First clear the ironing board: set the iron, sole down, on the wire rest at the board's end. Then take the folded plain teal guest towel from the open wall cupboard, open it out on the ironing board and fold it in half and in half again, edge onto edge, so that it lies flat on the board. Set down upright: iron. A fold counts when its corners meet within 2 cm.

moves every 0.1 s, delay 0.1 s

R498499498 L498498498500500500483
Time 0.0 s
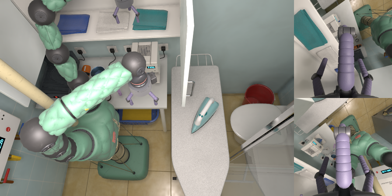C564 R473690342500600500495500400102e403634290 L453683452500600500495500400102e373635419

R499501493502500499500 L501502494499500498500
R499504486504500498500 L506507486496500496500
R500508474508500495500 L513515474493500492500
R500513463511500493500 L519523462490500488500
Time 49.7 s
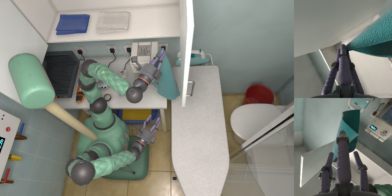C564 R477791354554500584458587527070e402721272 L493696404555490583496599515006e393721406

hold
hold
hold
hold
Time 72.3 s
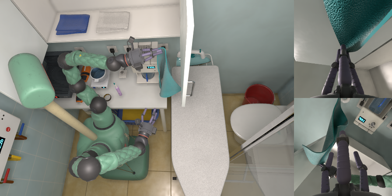C564 R471790368532501595452587516070e408722276 L490695407598480509511579561006e351729429

hold
hold
hold
hold
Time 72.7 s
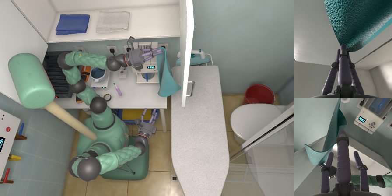C564 R471790368532501595452587516070e408722276 L490695407598480509511579561006e351729429

hold
hold
hold
hold
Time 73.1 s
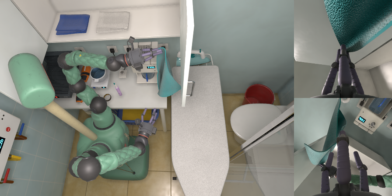C564 R471790368532501595452587516070e408722276 L490695407598480509511579561006e351729429

hold
hold
hold
hold
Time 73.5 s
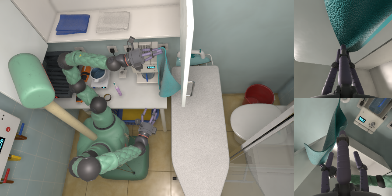C564 R471790368532501595453587516070e408722276 L490695407598480509511579561006e351729429

hold
hold
hold
hold
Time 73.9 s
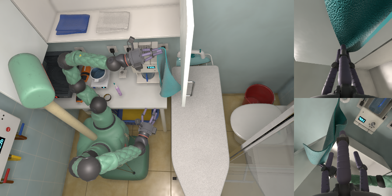C564 R471790368532501595452587516070e408722276 L490695407598480509511579561006e351729429

hold
hold
hold
hold
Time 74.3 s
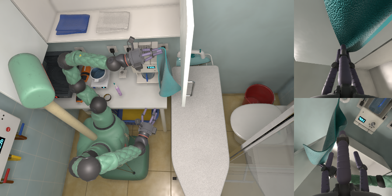C564 R471790368532501595452587516070e408722276 L490695407598480509511579561006e351729429

hold
hold
hold
hold
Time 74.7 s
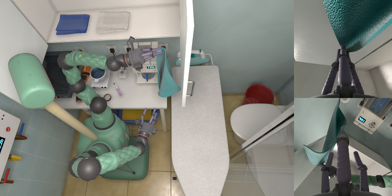C564 R471790368532501595452587516070e408722276 L490695407598480509511579561006e351729429

hold
hold
hold
hold
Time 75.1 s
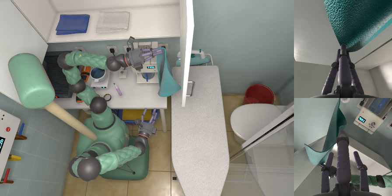C564 R471790368532501595452587516070e408722276 L490695407598480509511579561006e351729429

hold
hold
hold
hold
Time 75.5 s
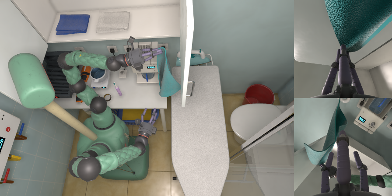C564 R471790368532501595452587516070e408722276 L490695407598480509511579561006e351729429

hold
hold
hold
hold
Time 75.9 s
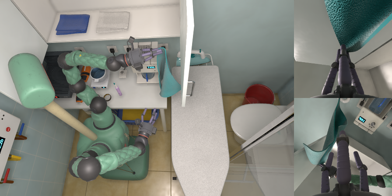C564 R471790368532501595452587516070e408722276 L490695407598480509511579561006e351729429

hold
hold
hold
hold
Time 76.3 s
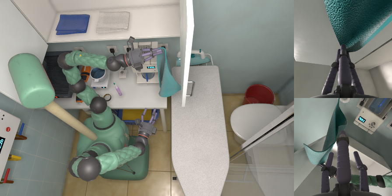C564 R471790368532501595452587516070e408722276 L490695407598480509511579561006e351729429

hold
hold
hold
hold
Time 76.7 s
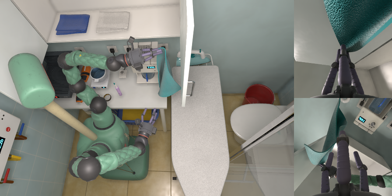C564 R471790368532501595453587516070e408722276 L490695407598480509511579561006e351729429

hold
hold
hold
R500500502504498504464
R501502505508495508500
